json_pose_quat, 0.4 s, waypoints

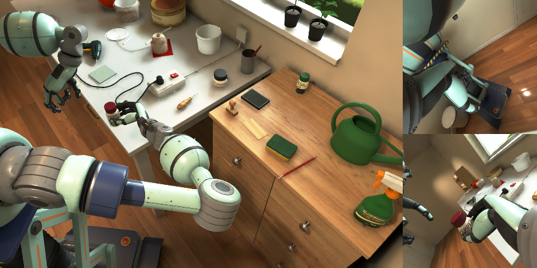R 441 -182 962, 2 97 -23, 100 -2 1, 37, tips 15 19 125, 21 71 126, 4 72 125, -13 68 121. L 411 -52 1041, 0 -1 -100, 81 -59 1, 60, tips 15 -9 124, 24 -84 126, 6 -84 125, -10 -40 66. Camera -203 -570 1708, 61 9 -78, 12 -99 -3
{"right": {"position": [0.441, -0.182, 0.962], "rotation": [0.433, -0.557, -0.550, -0.447], "gripper": 0.037, "thumb": [0.015, 0.019, 0.125], "index": [0.021, 0.071, 0.126], "middle": [0.004, 0.072, 0.125], "ring": [-0.013, 0.068, 0.121]}, "left": {"position": [0.411, -0.052, 1.041], "rotation": [0.004, 0.890, 0.455, 0.000], "gripper": 0.060, "thumb": [0.015, -0.009, 0.124], "index": [0.024, -0.084, 0.126], "middle": [0.006, -0.084, 0.125], "ring": [-0.010, -0.040, 0.066]}}

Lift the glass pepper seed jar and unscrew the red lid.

{"right": {"position": [0.426, -0.113, 0.963], "rotation": [0.490, -0.475, -0.625, -0.378], "gripper": 0.022, "thumb": [0.016, 0.037, 0.121], "index": [0.020, 0.060, 0.122], "middle": [0.004, 0.069, 0.124], "ring": [-0.012, 0.066, 0.121]}, "left": {"position": [0.410, -0.052, 1.041], "rotation": [0.000, 0.967, 0.257, -0.001], "thumb": [0.015, -0.008, 0.124], "middle": [0.007, -0.085, 0.125], "ring": [-0.010, -0.040, 0.067]}}
